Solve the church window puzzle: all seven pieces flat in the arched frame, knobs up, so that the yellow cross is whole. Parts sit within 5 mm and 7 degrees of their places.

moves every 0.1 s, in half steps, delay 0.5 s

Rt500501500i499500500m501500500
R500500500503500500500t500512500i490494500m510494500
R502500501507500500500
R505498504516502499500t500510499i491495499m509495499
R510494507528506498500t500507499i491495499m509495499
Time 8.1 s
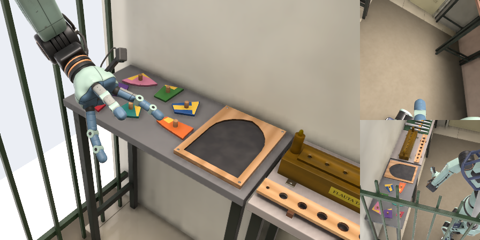C537 R478608384565538434431492428142t500418647i571541647m429541647e424512380

R513494509541508498500t500506500i490495500m510495500
R516492509551510498500t500505500i490494500m510494500
R517492510554514500500t500506500i491495500m509495500
R519492511554516500500t500507500i496497500m504497500
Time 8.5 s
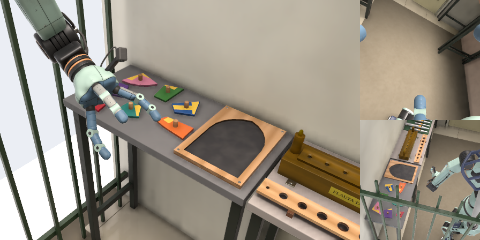C537 R479608385564544437430499428121t500431647i559534647m441534647e424511378

R518492513553516502500t500508500i497498500m503498500
R516492512556518504500t500498500i498499500m502499500
R517492510555520506500t500506501i485492499m515492499
R519494509551522508500t500503500i499500500m501500500
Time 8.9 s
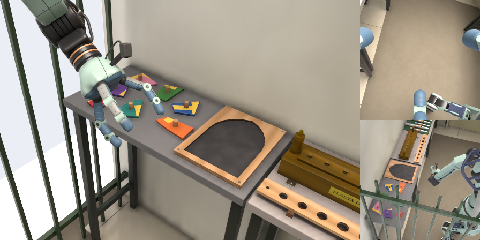C537 R481607387560562449425522438100t500438646i549528647m451528647e421505365

R519496511552522510500t500502500i501500500m499500500
R519494511551524512500t500502499i506503500m494503500
R517494510549524514500
R519496509550526516500t500502500i502501500m498501500
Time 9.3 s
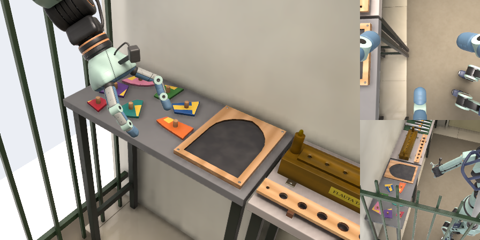C537 R486606391552582474416542467083t500444647i540523646m460523646e416501353

R517496507545524516500
R514496508538520515500
R510498507528514513500
R506498505519510509500
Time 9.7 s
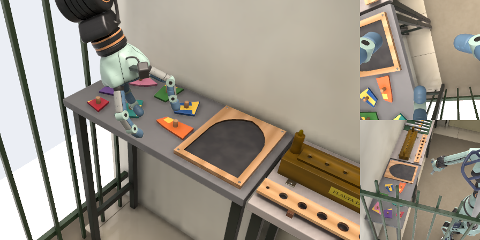C537 R489605394542591495409542495087t500447646i544526646m456526646e413499346

R503498502511506505500
R502500501
hold
hold
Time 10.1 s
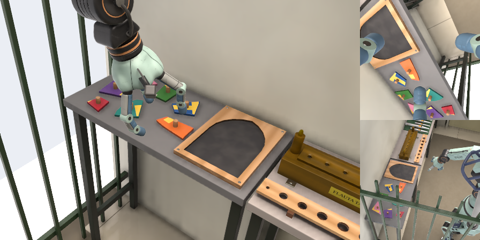C537 R492605396532593517406528521088t500448647i545526647m455526647e412499345

hold
B504499505
B515498517
B530496534
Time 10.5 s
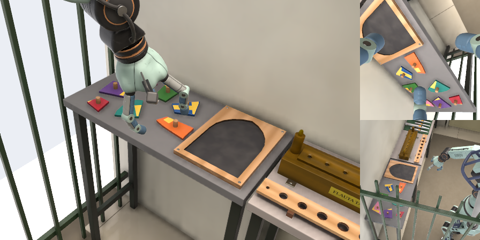C537 R492605397531593520406526524088t500448647i545526647m455526647e412499345

B543495548
B553495558
B558495565
B559495566
B554495562
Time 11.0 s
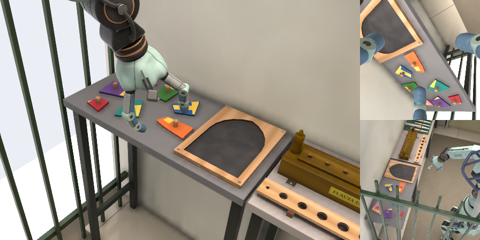C537 R494604403530593522405527519088t500448647i545526647m455526647e417499348

B545495552
B533496538
R495496496502500499500 B519498522
hold
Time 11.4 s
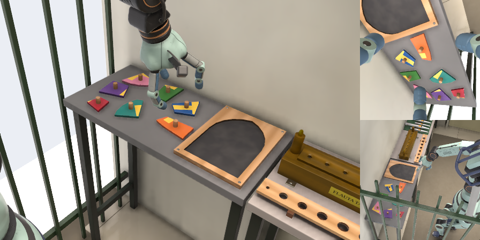C537 R503605431525593526404526501088t500448647i545526647m455526647e437499362

R495498496
hold
hold
hold
